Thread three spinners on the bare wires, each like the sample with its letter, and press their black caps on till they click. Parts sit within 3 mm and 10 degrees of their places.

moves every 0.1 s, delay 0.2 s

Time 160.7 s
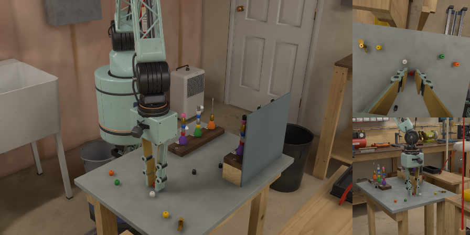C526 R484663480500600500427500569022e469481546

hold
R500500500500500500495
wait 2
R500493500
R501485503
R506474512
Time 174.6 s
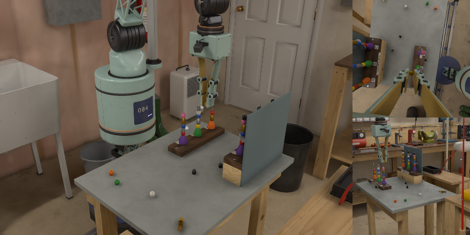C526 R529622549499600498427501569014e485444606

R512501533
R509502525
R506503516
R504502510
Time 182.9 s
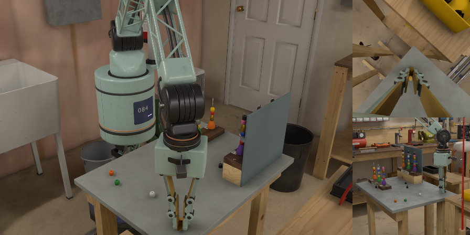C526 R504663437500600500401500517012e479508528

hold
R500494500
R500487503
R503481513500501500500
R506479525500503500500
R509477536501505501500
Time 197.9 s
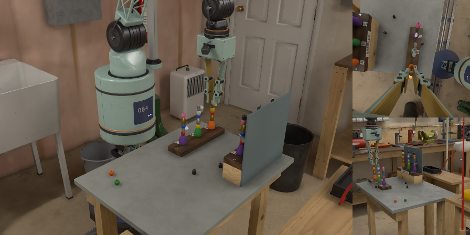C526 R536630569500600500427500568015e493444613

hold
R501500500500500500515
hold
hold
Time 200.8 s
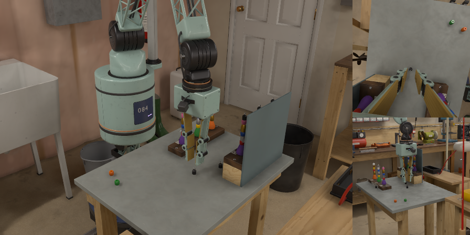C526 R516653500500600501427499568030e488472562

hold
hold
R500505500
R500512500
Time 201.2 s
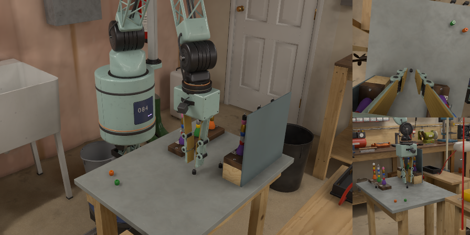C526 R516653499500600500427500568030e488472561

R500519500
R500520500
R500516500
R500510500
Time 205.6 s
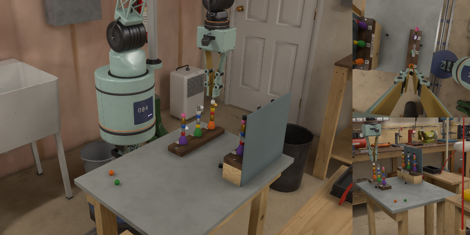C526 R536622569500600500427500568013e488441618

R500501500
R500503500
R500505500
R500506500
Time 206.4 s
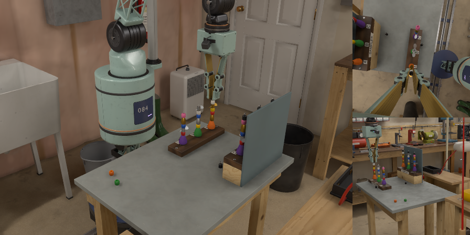C526 R536625569500600500427500568013e490442616

hold
R500500500500500500510
R500500500500500500508
hold
hold
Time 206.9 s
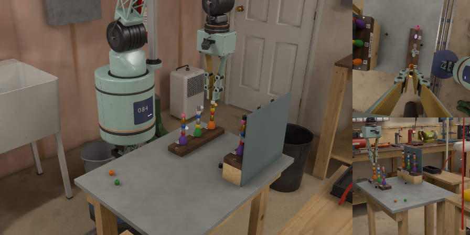C526 R536625569500600500427500568013e490442616

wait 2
R500496500
R500493501
R500492501
R501494500
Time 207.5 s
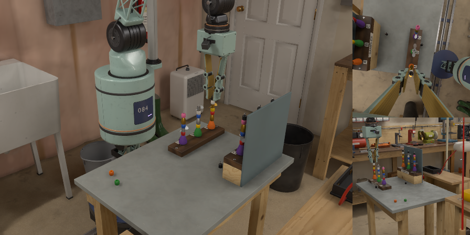C526 R536625569500600500427500568021e489442616

hold
hold
hold
R500500500500500500489
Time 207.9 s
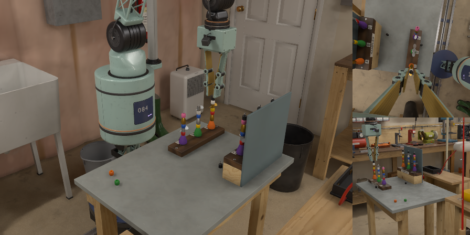C526 R536622569500600500427500568021e488441618

hold
hold
hold
hold
hold
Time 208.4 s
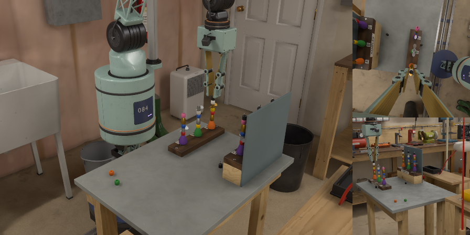C526 R536622569500600500427500568020e488441618

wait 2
R500502500
R500504500
R500506500
R500507500
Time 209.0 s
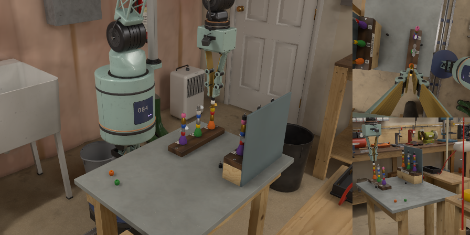C526 R536622569500600500427500568010e488441618

R500510500
R500512500500500500497
R500513500500500500508
R500515500
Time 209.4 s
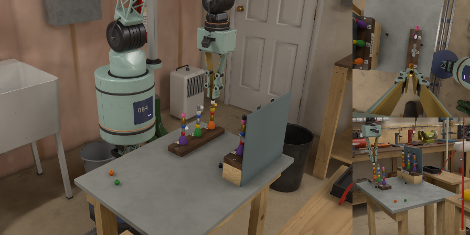C526 R536623569500600500427500568010e489442617

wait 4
R500510500
R500505500
R500500500
R500497500
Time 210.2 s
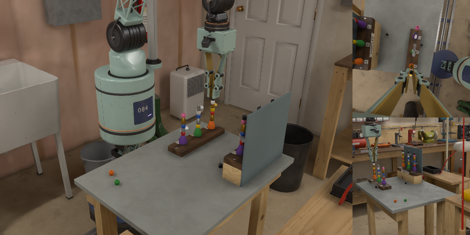C526 R536624569500600500427500568010e489442617

R500496500
hold
hold
hold
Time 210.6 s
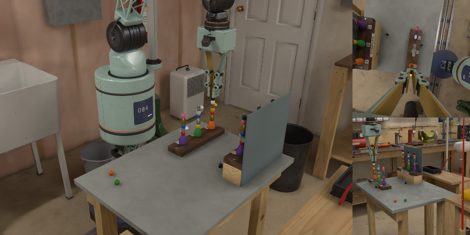C526 R536622569500600500427500568008e488441618

hold
R500500500500500500512
hold
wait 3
R500502500
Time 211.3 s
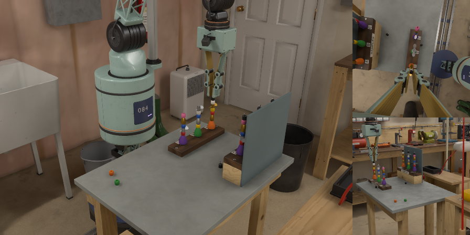C526 R536622569500600500427500568017e488441618

R500505500
R500507500
R500506500
R500504500
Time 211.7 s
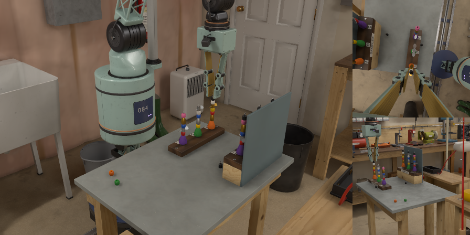C526 R536623569500600500427500568020e489442617

hold
hold
R500500500500500500489
hold
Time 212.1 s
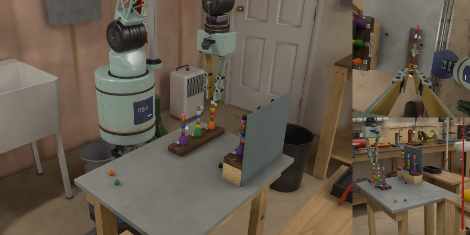C526 R536625569500600500427500568020e490442616

hold
hold
R500500500
hold
hold
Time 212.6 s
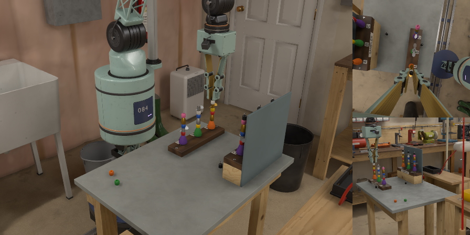C526 R536625569500600500427500568013e490442616

R500499500
R500498500
hold
hold
R500498500500500500517
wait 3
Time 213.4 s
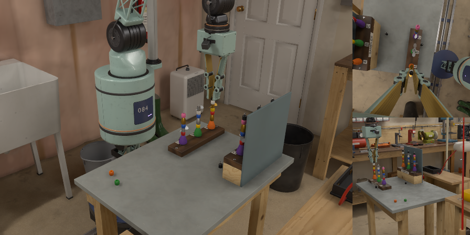C526 R536625569500600500427500568021e490442616

hold
hold
R500494500
R500486499500499500500
R500476496500495500500
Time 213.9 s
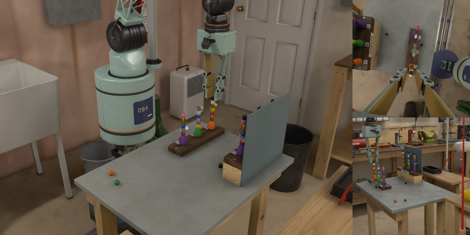C526 R536625569500600500427500568030e490442616

R501473490500491500500
R501480482500490500500
R502494473500490500500
R502511464500487501500
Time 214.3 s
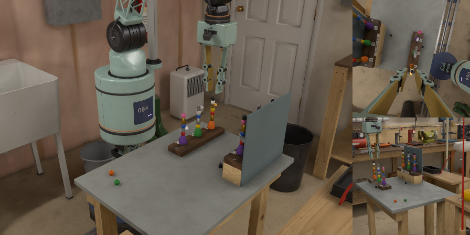C526 R536615567500600500422501563030e484439621

R502523459500484501500
R502531458500484500500
R502535459499483500500
R502537460498483500500
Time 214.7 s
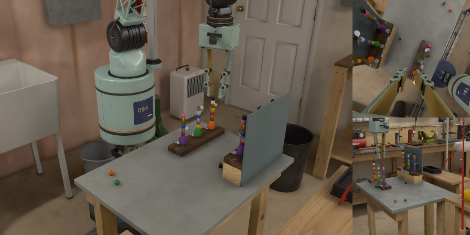C526 R537618553500600501411500546030e488443611

R502537460498483500500
R501537460498483499500
R501536461497483499500
R501533463497484500500
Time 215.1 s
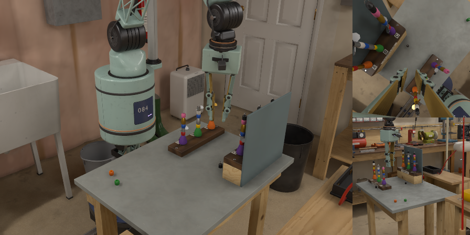C526 R538634535499600502402499522030e496455591

R502530465497486500500
R501524470498488499500
R501517476498491499500
R501509483497495500500
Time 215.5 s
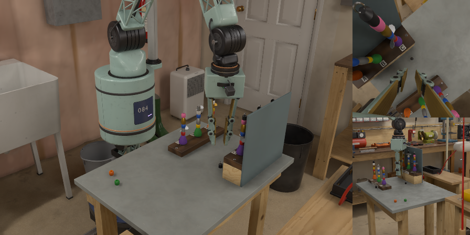C526 R538648519499600502400499498030e501467575

R501506490498498500500
R500502496
hold
R500500500
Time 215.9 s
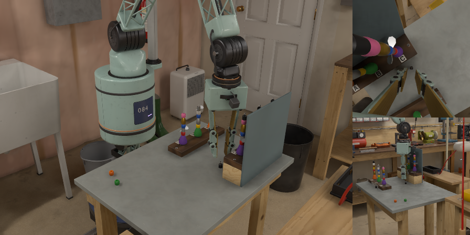C526 R539653511499600501401500488030e502473569

hold
hold
hold
R500505500
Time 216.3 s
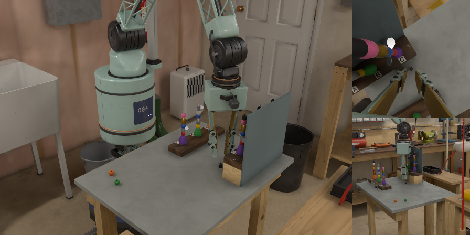C526 R538653511500600500401500488030e502473568

R500512501
R501518500
R501520500
R500517500
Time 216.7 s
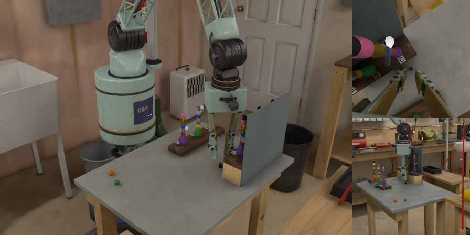C526 R538656511500600500401500488030e503474567

R500510500
R500504500
hold
hold
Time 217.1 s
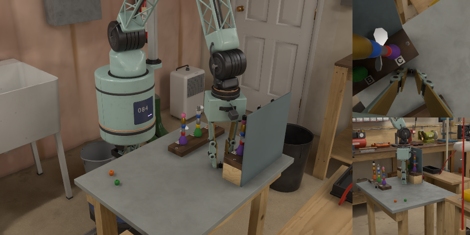C526 R539663511500600500401500488030e506478564

hold
R500500500500500500478
hold
hold
hold
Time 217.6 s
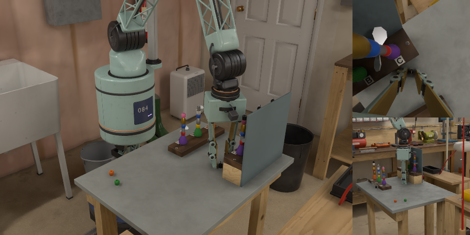C526 R539663511500600500401500488030e506478564

hold
hold
hold
R500500500500500500495
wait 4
R500494500
R499486501500501500500
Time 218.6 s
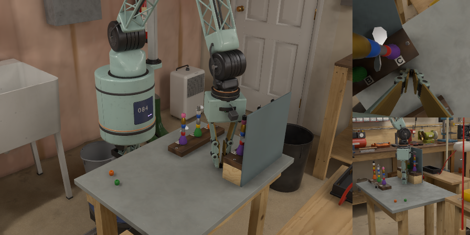C526 R539663511500600500401500488013e506478564

R497475506500506500500
R496467512500511500500
R494462519500515500500
R492463522501517500500
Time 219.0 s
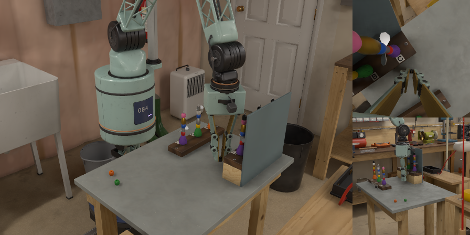C526 R538655512500600500400500495013e503474567

R490465525502517501500
R490467527502518501500
R489469529501518501500
R488471531501517501500
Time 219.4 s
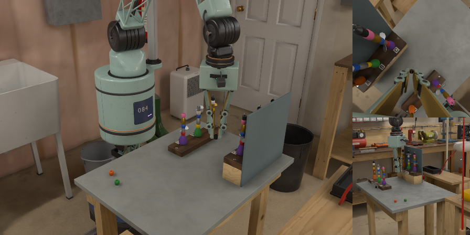C526 R534639523500600499402501521013e496461581

R488473533502517501500
R488476534502518501500
R487481535502518500500
R487486536502516500500
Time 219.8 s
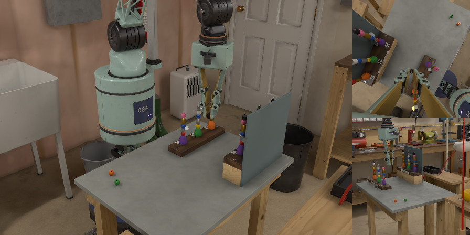C526 R529626537500600498411501546013e489450596

R488493532502514501500
R491499525502511501500
R494503516503506501500
R496503510502502500500
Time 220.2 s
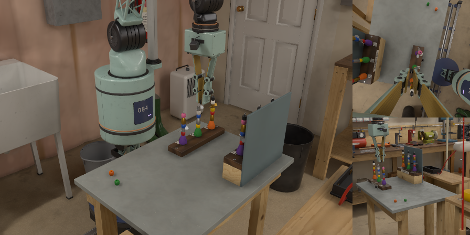C526 R524621551500600498425502566013e482442609

hold
R499501501
hold
hold
